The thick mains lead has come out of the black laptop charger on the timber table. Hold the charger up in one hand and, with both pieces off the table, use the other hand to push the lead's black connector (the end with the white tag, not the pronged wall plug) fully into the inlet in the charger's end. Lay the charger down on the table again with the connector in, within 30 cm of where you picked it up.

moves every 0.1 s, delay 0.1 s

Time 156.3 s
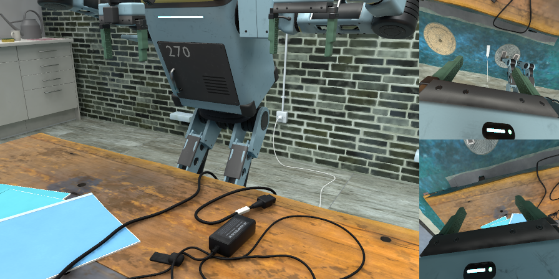C519 R444523486499600500584501446110e385478536 L544517453500600500416500554110e606496482

hold
R500503500 L500502500
R500508500e499514497 L500508500e500507499
R500515500501500500500e498526495 L499514499e499514499
R500521500e498530494 L499520499501500500500e500518498
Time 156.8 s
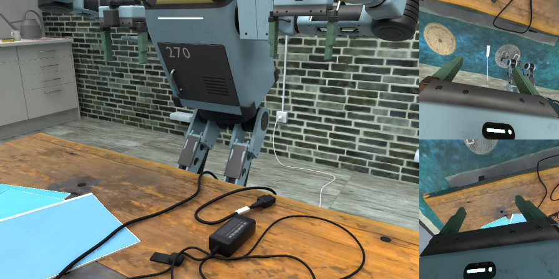C519 R444525486499600500584501446110e385481536 L544520453500600500416500554110e606497482

R500522500e497528496 L500522500e501519500
R500519500e497524496 L500519501e501517500
R500516500e498522497 L500516500e500516500
R500514500e498519497 L500515500e500515499
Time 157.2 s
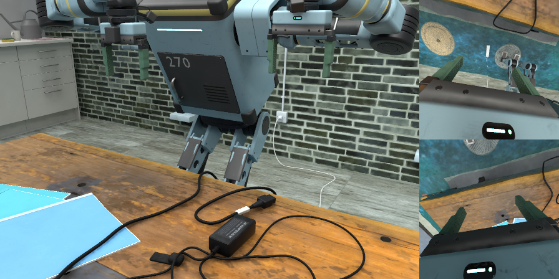C519 R444534486500600501584501446110e384493533 L544529453500600501416499554110e606505482

R500516499e498520497 L500516500e500515500
R500516500e498520497 L500516500e500515499
R500517500e498521497 L500517500e500517499
R500519500e498523497 L500519500e500519499
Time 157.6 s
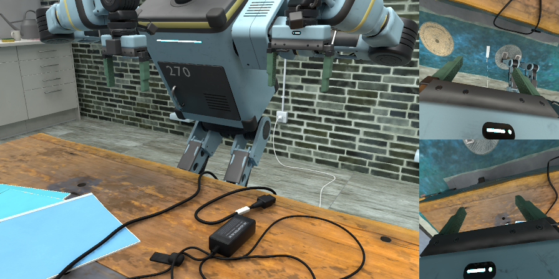C519 R444542486500600501584501446110e384502532 L544536453500600501416499554110e607513482

R500520500e498525497 L500520500e500521499
R500520500e498525497 L500521500e500521499
R500520500e498524497 L500520500e500521499
R500521500e498525497 L500521500e500521500
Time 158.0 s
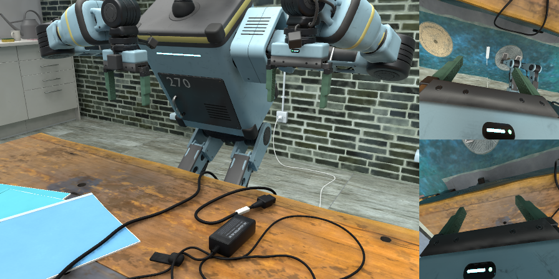C519 R444551486500600501584501446110e383513530 L544545453500600501416499554110e606522482

R500519500e499523497 L500519500e500520499
R500517500e499521497 L500517500e500517500
R500514500e499518497 L500515500e500514500
R500514500e499518497 L500515500e500515500
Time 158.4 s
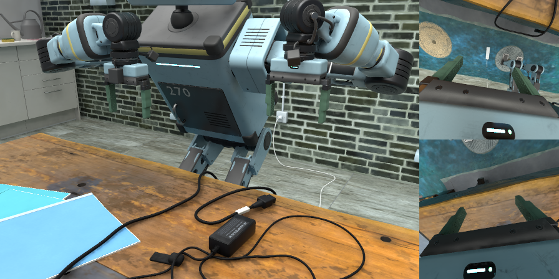C519 R444559486500600501584501446110e383523529 L544553453500600501416499554110e606530482

R500512500e499517496 L500512500e500515499
R500507500e500513496 L500507500e499512498
R500501500499500500500 L500502501
L500499500499500500500
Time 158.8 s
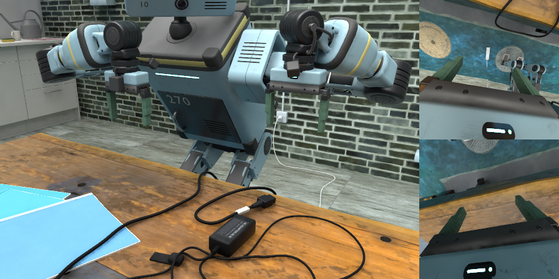C519 R444563486499600501584501446110e382530527 L544557453500600501416499554110e606536482

hold
hold
hold
L497501494498502502460
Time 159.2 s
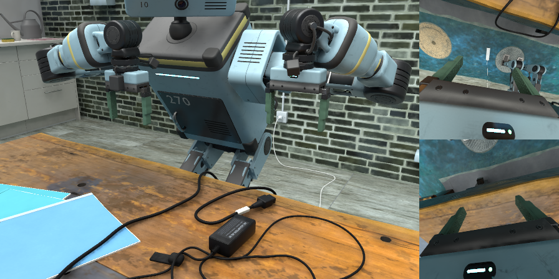C519 R444562486499600500584500446110e382530528 L544557453500600500416500554110e606537482

L494502487495504504460
L491504479492505506460
L489504473489506508460
L488504471488507508467
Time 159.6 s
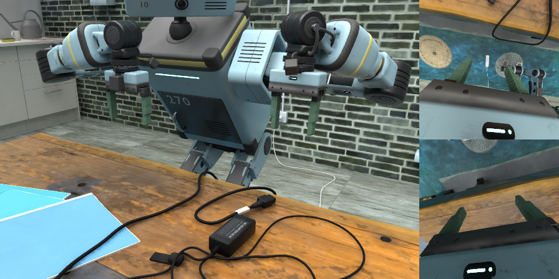C519 R444562486499600500584500446110e382530528 L541558446493599491419499559067e606537482

L487504470488508509500
L486503470489508510500
L486503470489507511500
L486504470489507511500
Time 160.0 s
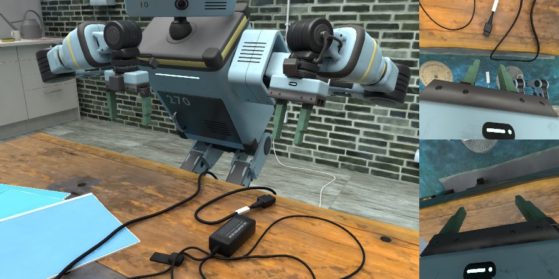C519 R444562486499600500584500446110e382530528 L536560435480595478426499567041e607538483

L486505469489507510500
L485513470491506509500
L485520472494505507500
L489520480
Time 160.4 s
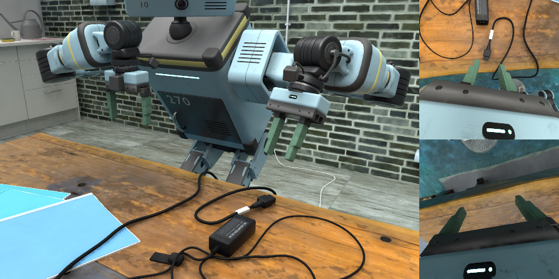C519 R444562486499600500584500446110e382530528 L529564420462586467434499575041e607540484

L492515489498501502500
L496508495499500501500
hold
hold
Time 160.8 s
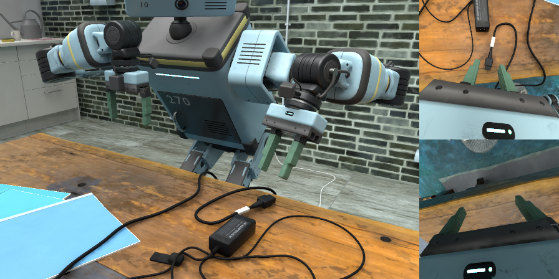C519 R444562486499600500584500446110e382530528 L526569415459585466435500576041e606539482

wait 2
L498508500
L495516499
L494520498
L495520498
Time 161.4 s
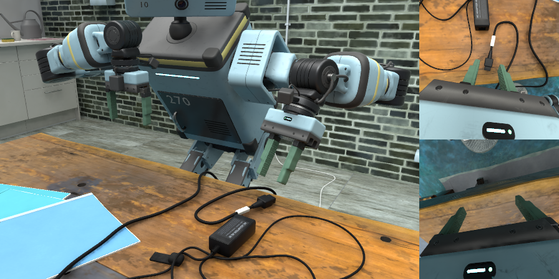C519 R444562486499600500584500446110e382530528 L525573415459585466435499576041e606539482

L496518498
L496515498
L497512497
L498511498
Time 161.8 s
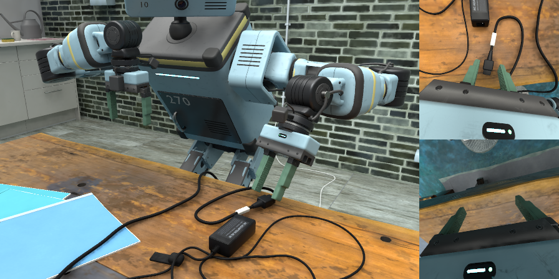C519 R444562486499600500584500446110e382530528 L523581414459585466435500576041e605539480

L499506499
hold
hold
L500500500499500500460
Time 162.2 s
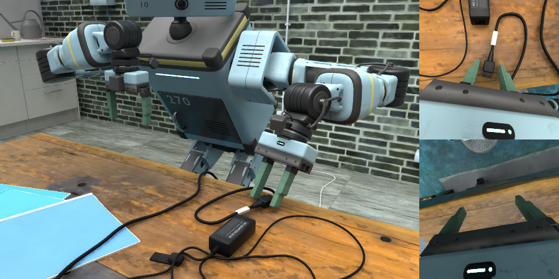C519 R444562486499600500584500446110e382530528 L522584413459585466435500576041e605538480

hold
hold
hold
hold
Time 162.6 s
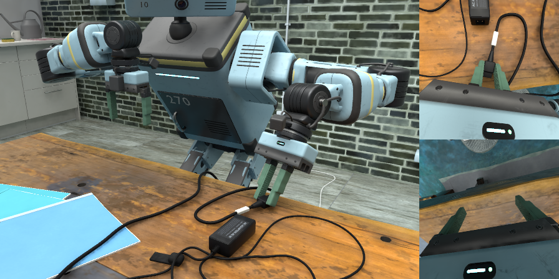C519 R444562486499600500584500446110e382530528 L522584413459584465435500576022e605539480

hold
R500500498502503499460 L498489501
R500500495504506498460e501495500 L495478502501502500500
R499501492506510496460e500491501 L485478505501508500500
R498500490506513494460e500488501 L474483509500514500500
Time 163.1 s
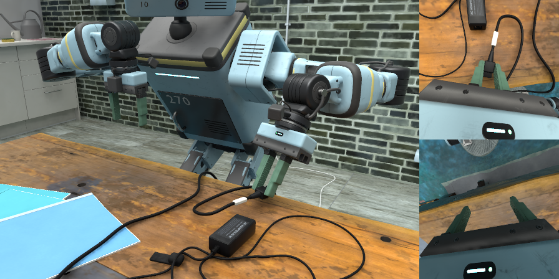C519 R444562485502600504580501441081e383529527 L520578414458585467437500578022e605538479

R498500488507514493467e500490501 L469492511500517500500
R499499488507514493500e502497499 L467498512500518500500
R499500488506514493500e502504498 L467501513500518499500
R499500487506514492500e501506499 L467501513500518499500
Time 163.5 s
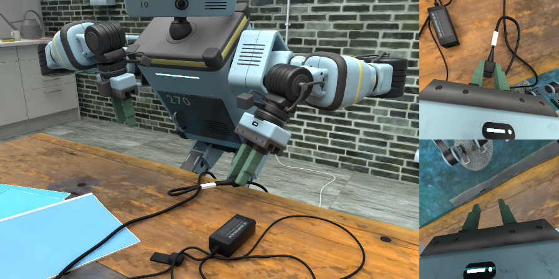C519 R443563480514598513566501425041e383526527 L507575419452585479459500591022e599532473

R499500487506514492500 L467501513501518500500e481489481
R499500487505514492500 L467501513501518500500
R499500486504514491500 L468502512500518500500
R499499486504515491500 L468500512500518500500
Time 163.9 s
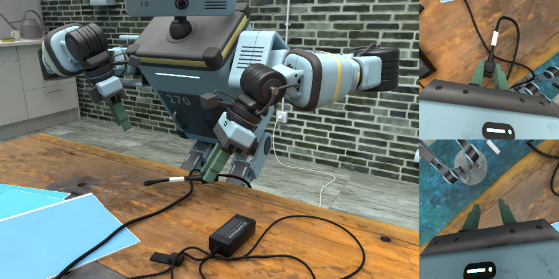C519 R443562474529594517548501412041e384529527 L492575425449586493486500599022e590526464

R499499486504515491500 L468501513500518500500
R499500486503514491500 L468501513500518500500
R499500486502514491500 L468501513500518500500
R499499485502514491500 L469501513500518500500
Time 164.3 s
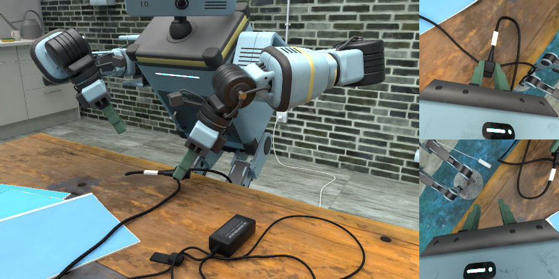C519 R442562467545588514528501404041e383532527 L478576430449586508514499599022e578522456

R499499485502514490500 L470502512499517500500
R499499484501515490500 L473506511499515500500
R499499484500515490500 L483513507500509500500
R499499484500514490500 L494519502500503500500e491510495
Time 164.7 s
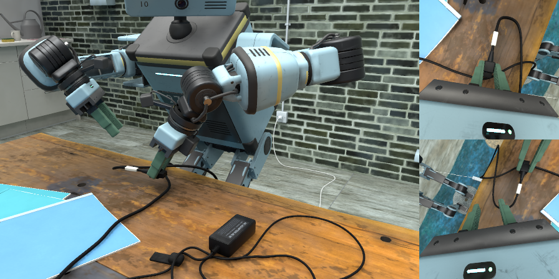C519 R442562461558581505508501400041e382536528 L467577435453586518536500593022e564520450

R498498484499514490500 L499517500500501500500
R498499484499514490500 L500512500
R498498484498514491500
R497499484498514491500 L501503500
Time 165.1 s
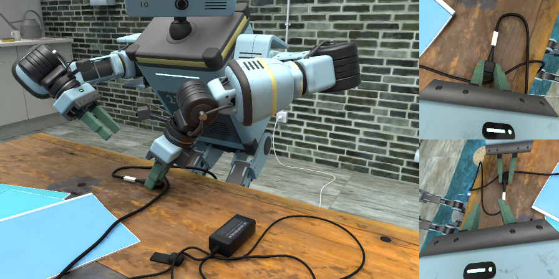C519 R441561453571570489484501401041e379541530 L465584435453586520539500592022e562523449

R497499484497514491500
R498499485497513491500
R498498489498510494500
R499500493499506496500 L501503500500500499519
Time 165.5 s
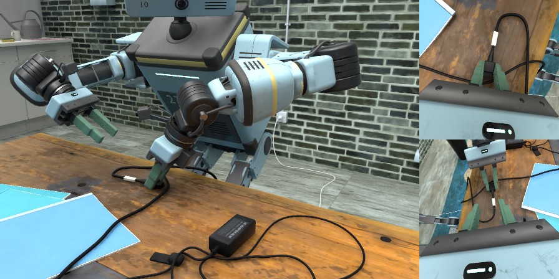C519 R440561447575560472465501407041e376547533 L465584435453586520539500592022e562523449

R499500496499503498500
hold
hold
hold
hold
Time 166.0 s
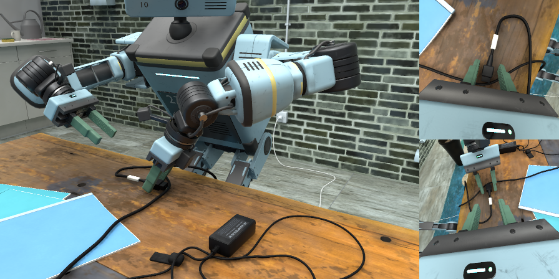C519 R440560445575558468461500408041e375548534 L465584435454586520540500592041e562523449

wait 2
R502500499 L501489500
R503500499 L502477499
R505500499 L504464497500499500500
R505501498 L506457494500497499521
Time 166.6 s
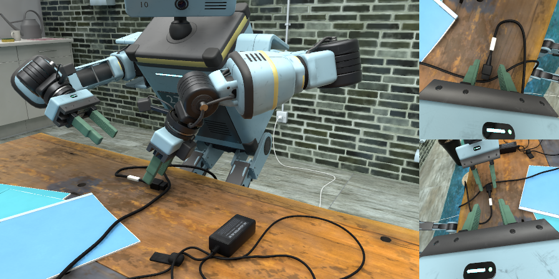C519 R441560445575558468461500408041e376548534 L466578435454586520539500592041e563521449

R506501497 L509464487499492497500
R507501497500501500500 L512478480499487495500
R508501496 L514490476499484494500
R509502496 L514496476498483494500
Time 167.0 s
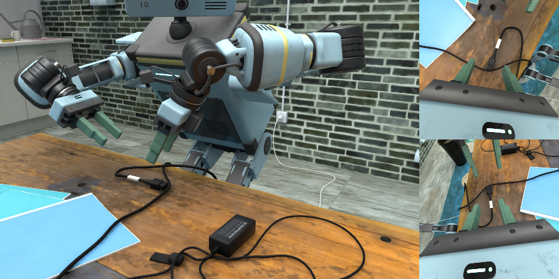C519 R444561444575558468460500408041e377548533 L470564428456589512525499597062e565515451

R510502496 L514499477498484494500
R510501496500501501500 L514499477499484493500e498497500
R511502495 L514499476500484493500
R512503495 L514500477500484494500
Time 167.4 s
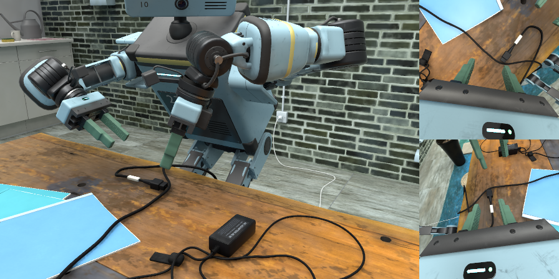C519 R448561442574558467459500409041e379548531 L477563418464593500500500600062e565512452

R512504495 L514499477501483494500
R512504495500501500500 L514499477501483493500
R511505495 L514499478501484493500
R511505495 L514498479501484494500
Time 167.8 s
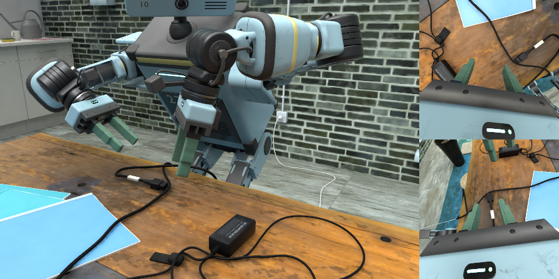C519 R454563440574558466459500409041e383548528 L483563408474596494475499597062e563510452

R510506496 L515499478502484494500
R509507496 L514499478503484494500
R508507496 L514499479503484494500
R508506497 L514499479503484495500
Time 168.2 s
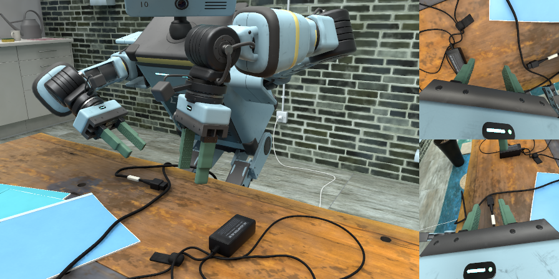C519 R458566438574558466459500409041e386549526 L489563398485599492452499588062e558508451

R507505497 L514499479503484495500
R505505497 L514499479503483495500
R504505498 L514499479504483495500
R504505499 L514500480504484495500
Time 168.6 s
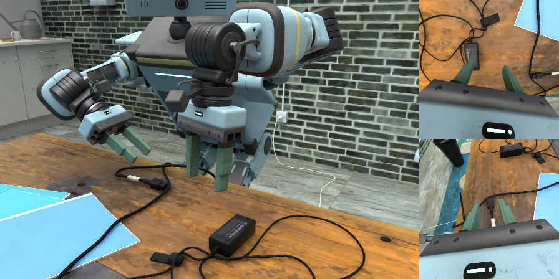C519 R461568437574558466459500409041e389550525 L496562389494600495431499572062e551507450

R504504499 L514508479504486496500
R503503499 L513517480503489497500
R502502498 L510520484502494498500
R501501499 L506517491
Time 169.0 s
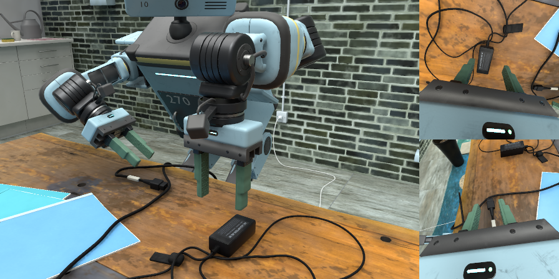C519 R462570436574558466459500409041e390551524 L502567380500600500418500558062e541511447

L502509496
R500500500 L501503499
hold
hold
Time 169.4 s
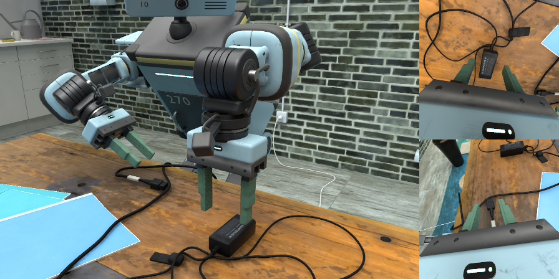C519 R463570436574558466458500409041e390551524 L503570378500600501418499557062e539514446

hold
R504507499501500501495 L499508500500500500496
R507515497501500502500 L498516501
R509519496501500502500 L498520501
R508518496 L498520501
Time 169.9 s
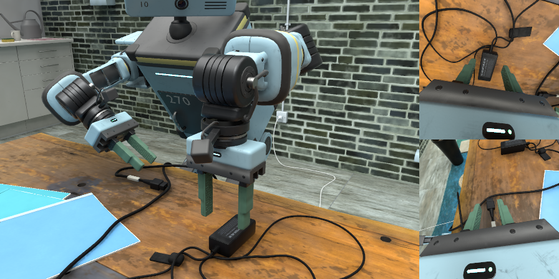C519 R464573435573560467459500409036e392551523 L502574378500600501418500557058e539516446

R507515497 L499518501
R506513497 L500515500
R506512497500500501500 L500513500
R504510498 L500511501
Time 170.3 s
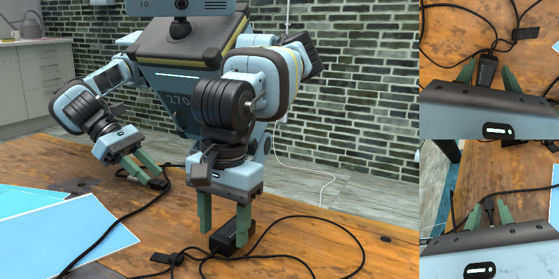C519 R467580434573560467459500409036e395554522 L502582379500600501418500557058e540519445

R502506499 L500506500
L500502500
hold
R500500500500500500464 L500500500500500500460
